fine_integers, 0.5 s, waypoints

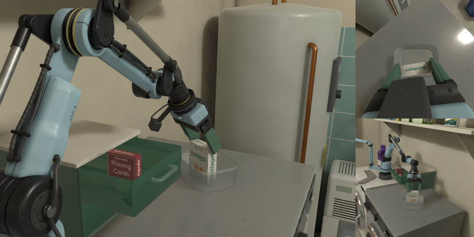R 416 384 108, 50 15 -85, 28 -96 0, 77. Camera 49 -464 451, 31 90 -29, 95 -32 1
41565,38408,10843,-29242,-4201,-8181,7730

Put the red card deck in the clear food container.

41565,38407,10843,-29231,-4246,-8165,8931
